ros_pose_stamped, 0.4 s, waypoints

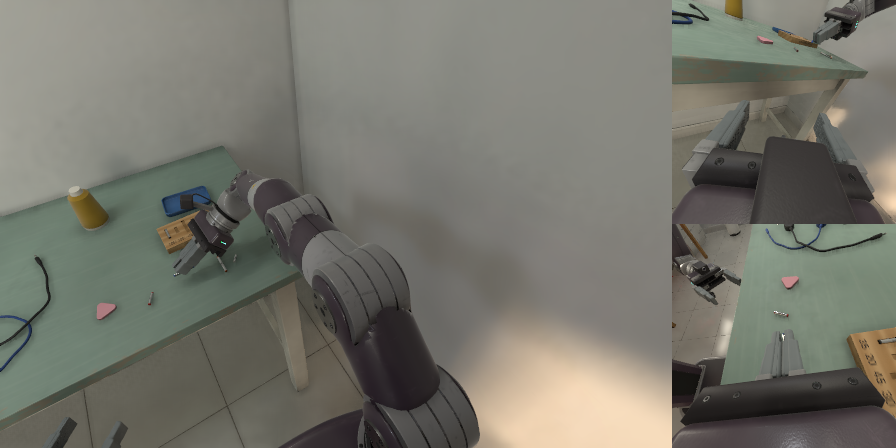R 585 -17 847, -6 83 -56, 100 7 -1, 5. L 393 227 757, 77 -63 -13, -61 -78 12, 94. Camera 10 -42 1477, 58 -37 -73, -54 -84 0
right_pose: {position: {x: 0.5853, y: -0.0165, z: 0.8473}, orientation: {x: -0.606, y: -0.643, z: -0.316, w: 0.345}}
right_gripper: {position: 0.0048}
left_pose: {position: {x: 0.3929, y: 0.2273, z: 0.7570}, orientation: {x: 0.723, y: -0.209, z: 0.605, w: 0.258}}
left_gripper: {position: 0.0940}

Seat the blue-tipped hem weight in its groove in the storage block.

right_pose: {position: {x: 0.6258, y: -0.0293, z: 0.8600}, orientation: {x: -0.733, y: -0.495, z: -0.384, w: 0.266}}
right_gripper: {position: 0.0000}
left_pose: {position: {x: 0.3930, y: 0.2273, z: 0.7570}, orientation: {x: 0.723, y: -0.209, z: 0.605, w: 0.258}}
